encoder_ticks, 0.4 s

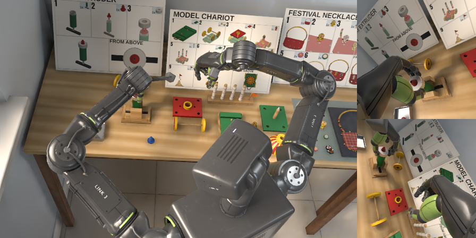R joints 116 53 -79 111 -90 87 -134, 448 -185 200, 0 1 -100, 97 26 0, 17, tips 15 25 124, 15 69 125, 6 44 74, -9 40 66, -21 39 59. L joints 113 23 -95 90 81 -71 55, 544 15 127, 0 0 -100, -96 28 0, 31, tips 16 -24 124, 24 -69 125, 6 -71 125, -10 -41 58, -21 -41 53. Torso joints 222. Base. Camera -202 369 1132, 48 -35 -81, -49 -87 9
3366,2654,1154,3316,1028,3043,520,17,15,25,124,15,69,125,6,44,74,-9,40,66,-21,39,59,3330,2306,970,3075,2975,1240,2674,31,16,-24,124,24,-69,125,6,-71,125,-10,-41,58,-21,-41,53,222,0,0,2048

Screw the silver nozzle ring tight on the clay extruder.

3366,2653,1154,3315,1028,3043,520,17,15,24,124,15,69,125,6,43,74,-10,40,66,-21,39,59,3212,2344,1106,2958,3199,1287,2014,16,14,-37,121,23,-63,124,6,-64,123,-11,-42,57,-21,-41,51,222,0,0,2048
